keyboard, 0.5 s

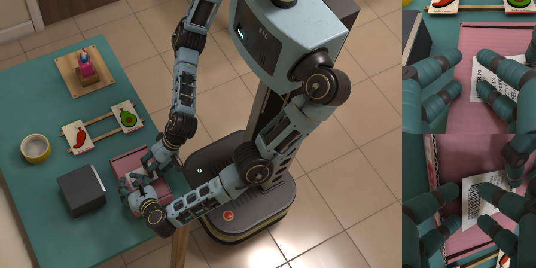R -51 1496 694, -39 90 -22, -77 -45 -45, 16, tips 19 -16 131, 19 16 131, -19 16 131, -19 -16 130. L -121 1491 644, -47 48 74, 86 5 51, 13, tips 18 15 131, 19 -15 131, -19 -15 131, -19 15 131. Base. Camera 1574, 6 87 48, 100 -7 0

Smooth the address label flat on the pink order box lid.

R> a3 r21 s2 k6 q1 j11 L> d19 r13 s26
